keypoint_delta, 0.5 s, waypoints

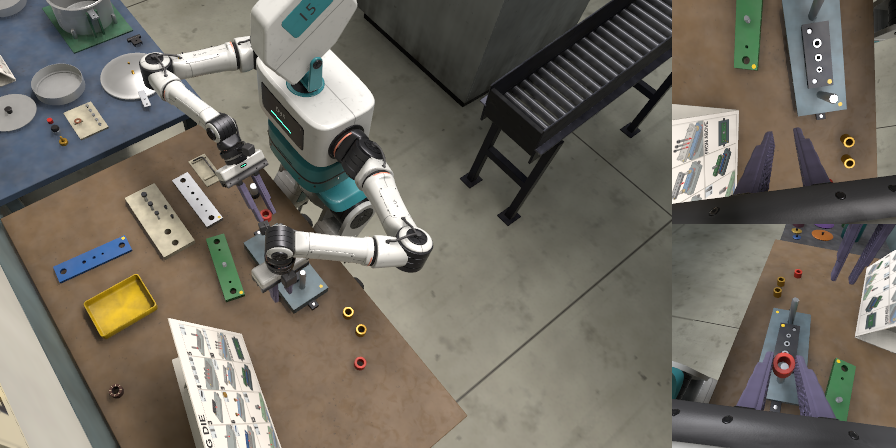R -104 1278 795, 44 73 -52, -77 0 -64, 31. L -48 1271 558, 0 100 0, 80 0 60, 29. Base. Camera 1453, 6 86 51, 100 -7 0

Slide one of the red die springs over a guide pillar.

R508518490486500485501500503 L500500500500500500500500500 B500500500
